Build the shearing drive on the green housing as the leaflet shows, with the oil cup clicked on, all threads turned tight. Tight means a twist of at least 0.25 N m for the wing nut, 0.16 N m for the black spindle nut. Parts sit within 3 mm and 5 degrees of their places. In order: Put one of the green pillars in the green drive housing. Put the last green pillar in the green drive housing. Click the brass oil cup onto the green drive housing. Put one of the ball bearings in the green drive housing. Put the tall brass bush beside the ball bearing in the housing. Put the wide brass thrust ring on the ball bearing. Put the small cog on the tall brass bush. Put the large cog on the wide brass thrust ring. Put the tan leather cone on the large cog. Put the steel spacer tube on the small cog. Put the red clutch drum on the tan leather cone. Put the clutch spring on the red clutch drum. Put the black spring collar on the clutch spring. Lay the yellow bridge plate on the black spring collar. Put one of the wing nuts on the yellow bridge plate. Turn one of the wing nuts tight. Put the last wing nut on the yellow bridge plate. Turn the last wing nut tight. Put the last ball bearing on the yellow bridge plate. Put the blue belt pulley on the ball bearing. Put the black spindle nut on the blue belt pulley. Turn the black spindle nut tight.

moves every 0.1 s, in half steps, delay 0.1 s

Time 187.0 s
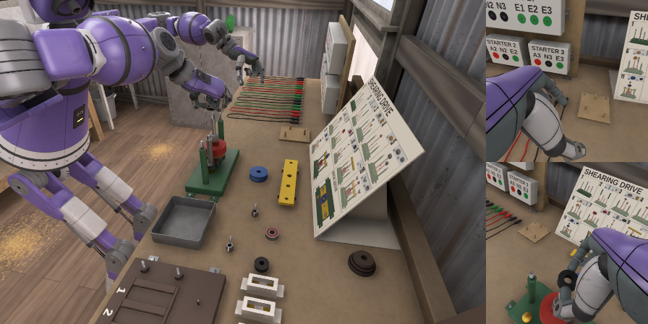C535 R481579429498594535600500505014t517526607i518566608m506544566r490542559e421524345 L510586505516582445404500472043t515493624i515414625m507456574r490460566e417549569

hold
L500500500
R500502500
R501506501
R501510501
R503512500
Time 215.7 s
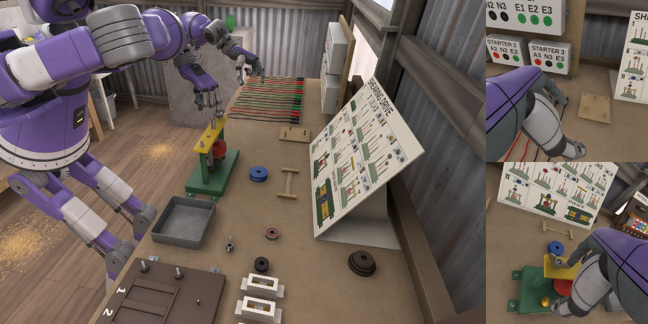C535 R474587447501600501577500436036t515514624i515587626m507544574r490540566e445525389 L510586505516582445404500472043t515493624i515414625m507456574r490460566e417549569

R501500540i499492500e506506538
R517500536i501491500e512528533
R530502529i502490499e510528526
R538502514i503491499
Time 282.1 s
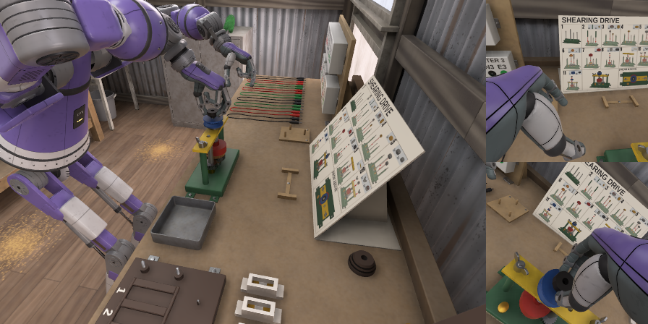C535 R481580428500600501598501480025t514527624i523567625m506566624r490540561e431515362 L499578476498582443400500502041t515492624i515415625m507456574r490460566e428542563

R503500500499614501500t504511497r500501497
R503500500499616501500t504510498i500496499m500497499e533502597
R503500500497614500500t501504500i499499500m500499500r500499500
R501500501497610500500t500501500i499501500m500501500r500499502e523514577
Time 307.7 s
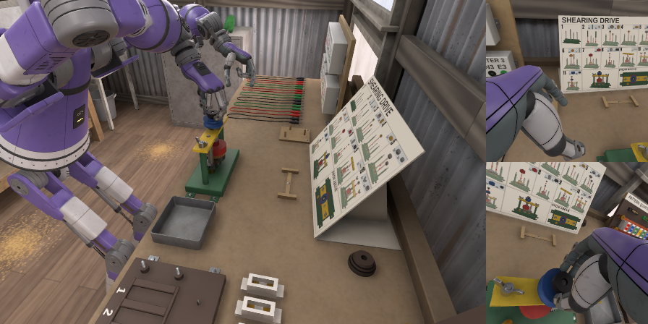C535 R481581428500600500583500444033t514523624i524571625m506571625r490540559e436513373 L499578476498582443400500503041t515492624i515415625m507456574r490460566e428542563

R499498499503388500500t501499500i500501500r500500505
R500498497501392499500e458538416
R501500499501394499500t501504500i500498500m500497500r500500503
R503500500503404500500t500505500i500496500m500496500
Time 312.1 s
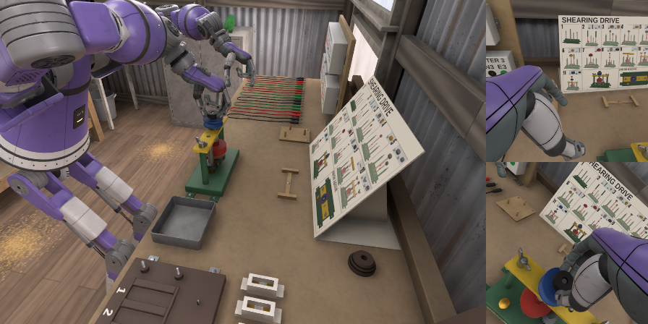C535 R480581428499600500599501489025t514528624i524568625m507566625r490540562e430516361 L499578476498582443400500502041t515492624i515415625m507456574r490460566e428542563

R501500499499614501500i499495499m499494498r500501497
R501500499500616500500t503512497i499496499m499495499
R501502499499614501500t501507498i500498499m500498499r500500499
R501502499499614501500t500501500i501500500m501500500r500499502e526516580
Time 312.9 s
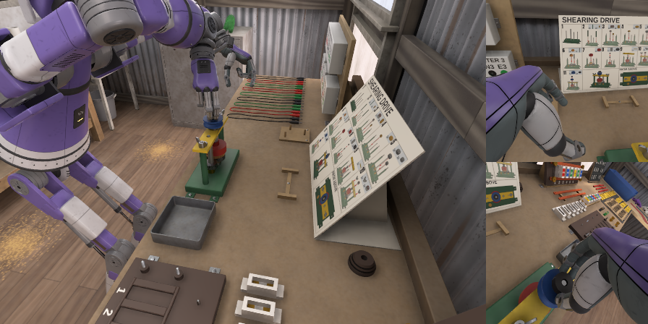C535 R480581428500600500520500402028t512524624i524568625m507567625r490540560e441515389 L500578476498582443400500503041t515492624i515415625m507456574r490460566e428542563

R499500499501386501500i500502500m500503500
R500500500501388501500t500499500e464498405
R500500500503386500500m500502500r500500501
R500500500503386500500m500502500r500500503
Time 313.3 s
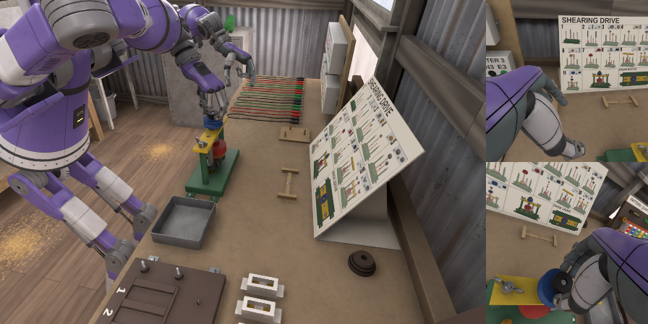C535 R481581428500600499584500446034t515522624i524571625m507570625r490540560e435513372 L500578476498582443400500503041t515492624i515415625m507456574r490460566e428542563

R500500500503386500500i500501500r500500504
R500500500501390499500r500500504e459538421
R501500499501394499500t500504500i500497500m500496500r500500503
R501498499503402500500t500505500r500500502
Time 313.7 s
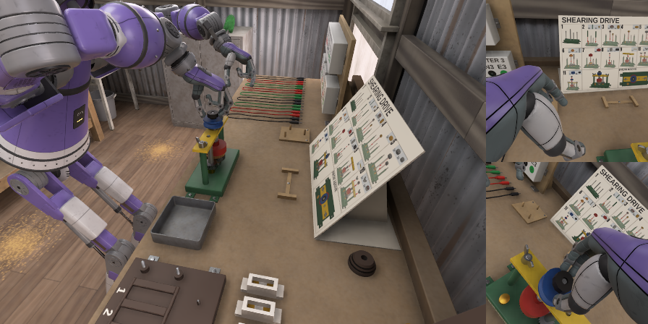C535 R480581428500600499597500524035t515522624i524572625m507572625r490540564e427520353 L500578476498582443400500503041t515492624i515415625m507456574r490460566e428542563

R503498500503410500500m500496500
R503500500503462500500t501501500i500501500m499500500
R500500500501530501500t501504499i500499500m499498499r500500499
R497500500499576501500t501510497i499496499m499496498r500500497e508468523
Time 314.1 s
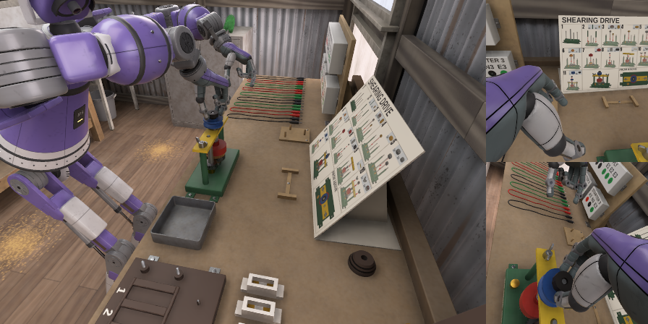C535 R481581428500600500571500571029t515526624i524570625m507568625r490540566e424527347 L500578476498582443400500502041t515492624i515415625m507456574r490460566e428542563

R499500501500598500500t501511497i499494499m500494498
R501502501500608500500t501511498i499493499r500500497
R503500500500614500500m500494498r500500497
R501500501499616499500t505511498
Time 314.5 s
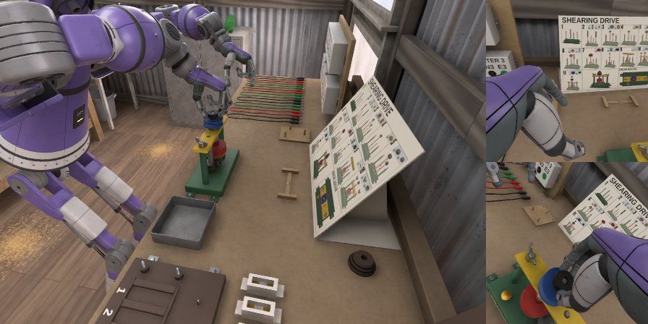C535 R480581427499600500599501515024t512529623i524569625m506567624r490540563e428520354 L499578476498582443400500503041t515492624i515415625m507456574r490460566e428542563

R501500501497616500500t508511498i499494499m500496500r500500497
R501500504499616501500t510511498m500498501r500501497
R503502506499616501500t512508498i499496499e535486604
R504502507499614501500t508505500i499498500m500501500r500500499
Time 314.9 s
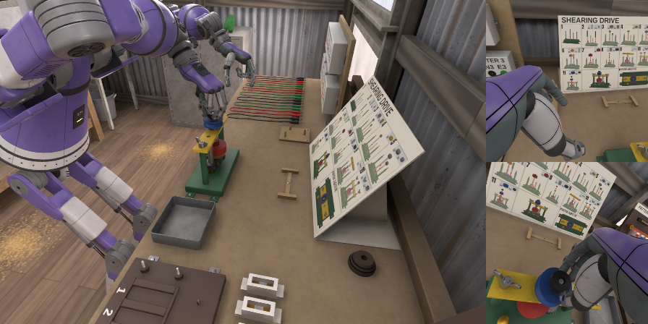C535 R480581427500600500578500437020t508530623i524567625m506562624r490540559e437516373 L499578476499582443400500503041t515492624i515415625m507456574r490460566e428542563

R505500506499614499500t503501500i499500500m500500499r500499501e524506587
R505502506500606500500t501500500i500501500e516502578
R506500503499566501500t501499500i501502500m500501500e504494551
R504500502500528500500t502499500i501503500m500502500r500500501
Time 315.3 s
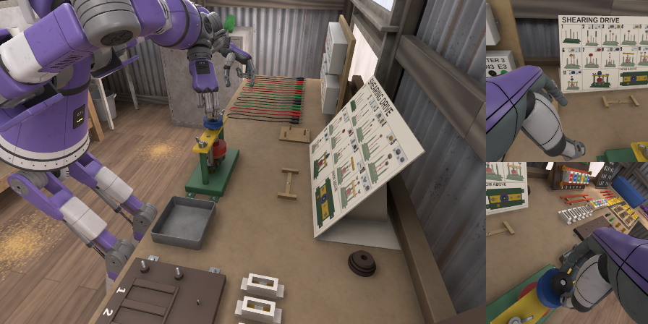C535 R480581428500600500512500401023t506528623i523567625m506564624r490540559e442515390 L499578476498582443400500502041t515492624i515415625m507456574r490460566e428542563

R500500500t503499500i500504500m500502500
R500500500t503498500i500504500m500503500
Ri500501500
Rt502499500
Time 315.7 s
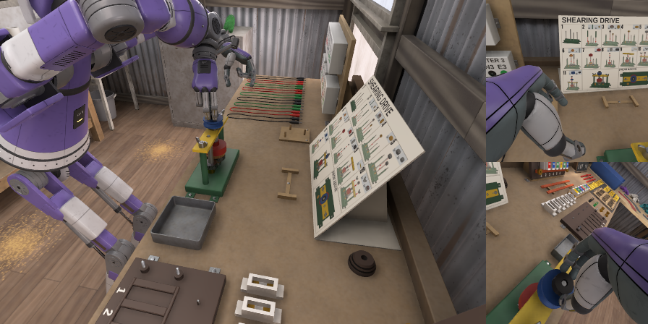C535 R480581428501600500500500400029t507525623i524571625m506567624r490540560e442515393 L499578476498582443400500503041t515492624i515415625m507456574r490460566e428542563

R500500500501490501500
R500500500501454501500t500500499
R500500500501418501500t499500500
R500498500503398500500
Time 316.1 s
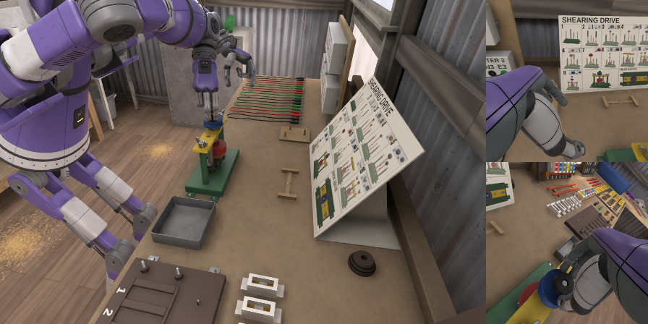C535 R481581428500600500513500401031t509524623i524571625m506568624r490540560e441514391 L500578476498582443400500502041t515492624i515415625m507456574r490460566e428542563

R500498500501392499500e471482423
R500500500501394499500t503499500i500501500m500502500r500500503
R500500500501394499500t505498501m500503501r500500504
R500502500503396500500t506498501m500503501r500500505
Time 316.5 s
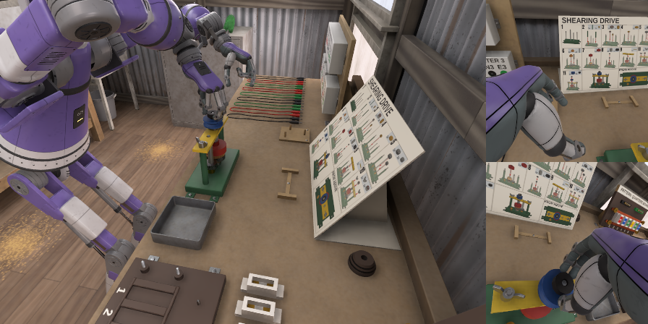C535 R481581428500600500577500436031t508523623i524571625m506568624r490540560e436511376 L499578476499582443400500503041t515492624i515415625m507456574r490460566e428542563

R500500500501396499500i500501500m500502501e461524408
R499500499501398499500
R499500499500398500500t502504500i500498500m500497500r500500501
R501500499501400501500t501505500i500492500m500495500
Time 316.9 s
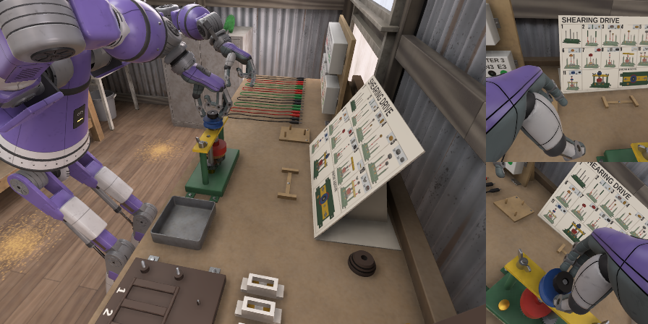C535 R480581428500600500600500506035t514521624i524572625m506571625r490540565e428516358 L499578476498582443400500503041t515492624i515415625m507456574r490460566e428542563

R504500499503408500500t501505500i500490500
R503498500504440499500t500504500i500499500m500501500e489524477
R500500500501472499500i499499499m500498499
Rt501516496i499493498m500493498r500501498
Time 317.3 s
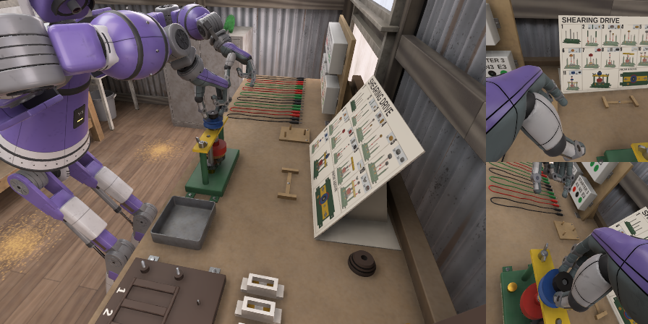C535 R481581428500600501578500562028t515525624i524567626m506568625r490540566e424524348 L500578476498582443400500502041t515492624i515415625m507456574r490460566e428542563

R501500499500502500500t502527491i498485496m500486495r500500497
R501500499500528503500t503532487i498482495m500484494
R500500500499562501500r500500497
R500500500499586501500t505532487i497482494m499484493r500500497
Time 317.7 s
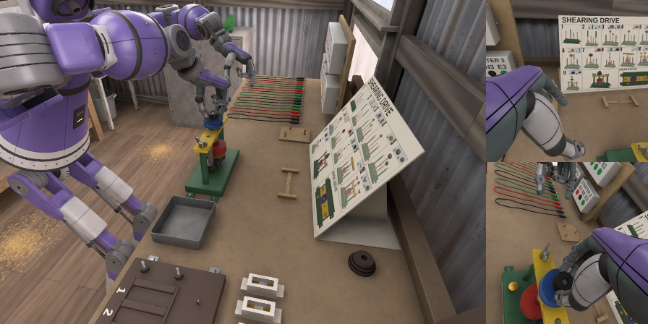C535 R481581428499600501581500559024t514528624i524567625m507566625r490540563e424523348 L500578476498582443400500502041t515492624i515415625m507456574r490460566e428542563

R500500497500596500500t508532487i497484495m498483493
R500500497500574500500t511532488r500500497
R502500496499540499500
R502500496t514530488r500501497
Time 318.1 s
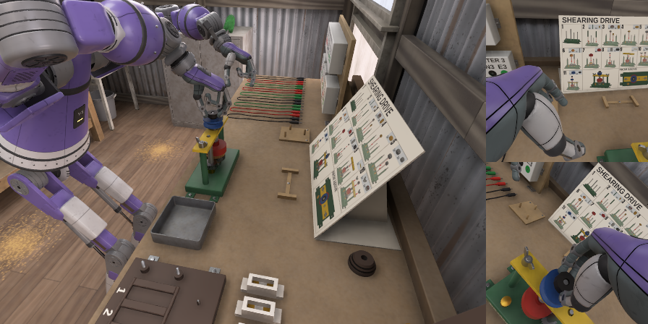C535 R480581428500600501600500505022t508529623i525565625m506567625r490540560e428516357 L499578476498582443400500502041t515492624i515415625m507456574r490460566e428542563

Rt515529489m500484494
Rt515527490i497487496m500485494r500501498
R502500496500526503500m500486494r500501499
R500500497500562503500t514526491m500487495r500501499e521476554
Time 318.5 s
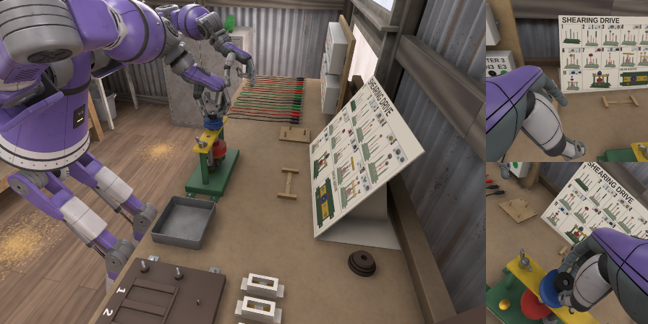C535 R480581428501600500600499501022t510528624i525565625m506566625r490541557e429515359 L499578476498582443400500503041t515492624i515415625m507456574r490460566e428542563

R500500497499566501500r500501499
R500500497499538501500t513525491i496487496r500501499
Rt514525491i496488496
hold
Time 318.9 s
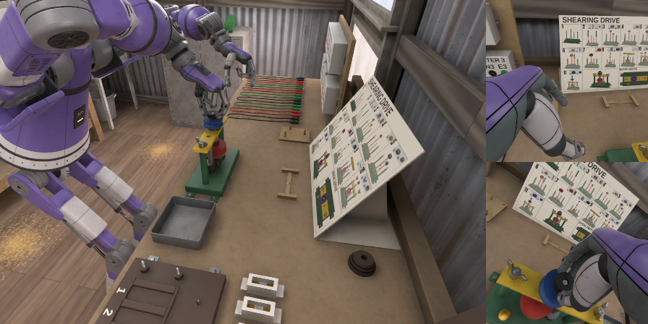C535 R481581428500600500595500467023t511528624i525565625m507566625r490543556e432512367 L500578477498582443400500502041t515492624i515415625m507456574r490460566e428542563

R500502503500502500500t513524492m499491496
hold
R501500501500510500500
R501502501501544501500t513525491i497486495
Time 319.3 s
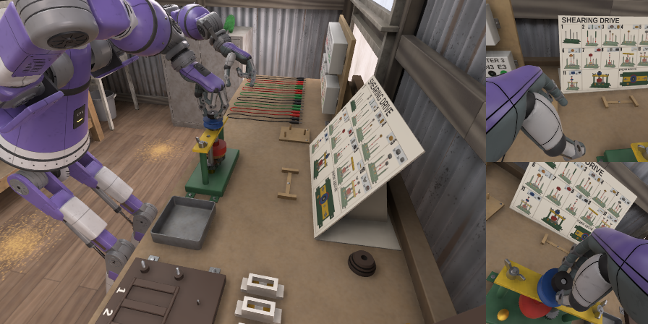C535 R480581428500600500594500466022t513528624i525566626m506564625r490543555e432512367 L499578476498582443400500503041t515492624i515415625m507456574r490460566e428542563

R500502503500570503500
R501500504499554501500
Rt515527490i497484495
Rt517527490i497483495
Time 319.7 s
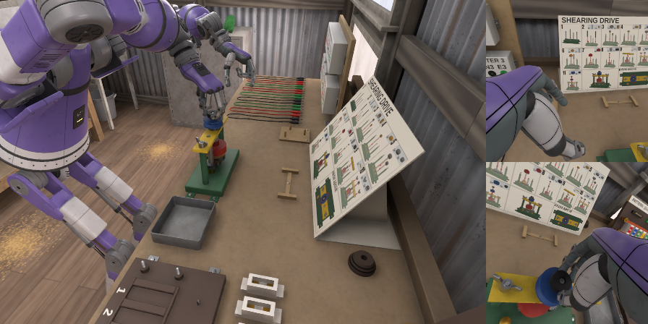C535 R480581427499600500578501437020t511529624i524566625m506561623r490543555e435511375 L499578476498582443400500503041t515492624i515415625m507456574r490460566e428542563

Rt517528489
R505500506501506499500m500494498
R505500506501526499500e515514519
R505500506500542500500t517526490i496483494m500495498e522520529
